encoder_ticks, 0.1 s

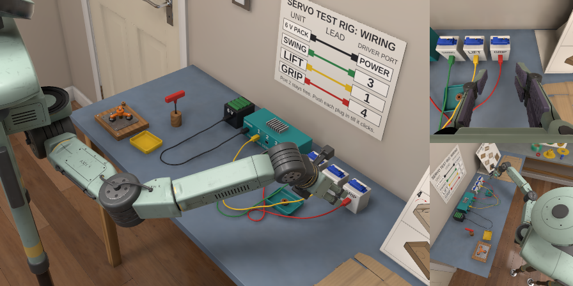R joints 80 92 -73 63 -75 68 -31, 805 -456 128, 68 13 -72, 20 -98 1, 50. Torso joints 587. Base. Camera 137 -1165 1013, 35 70 -62, 90 -44 0
2960,3094,1223,2762,1193,2822,1696,50,587,0,0,2048

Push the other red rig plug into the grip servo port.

2980,3105,1234,2774,1205,2842,1696,51,587,0,0,2048
